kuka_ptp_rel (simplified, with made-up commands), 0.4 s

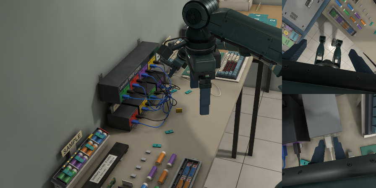R joints 63 80 -79 40 108 -47 -19, 416 -790 48, 45 -24 -86, -46 -89 1, 23. L joints 148 10 -126 59 -33 105 -142, 455 102 466, 0 0 -100, 0 -100 0, 110. Torso joints 328. Base. Camera 602 806 915, -1 -85 -52, -100 6 -7

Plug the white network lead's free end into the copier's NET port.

R: PTP_REL {A1 0.26, A2 0.53, A3 0.17, A4 0.74, A5 -0.27, A6 -0.24, A7 0.37}
R: GRIP(30.0)
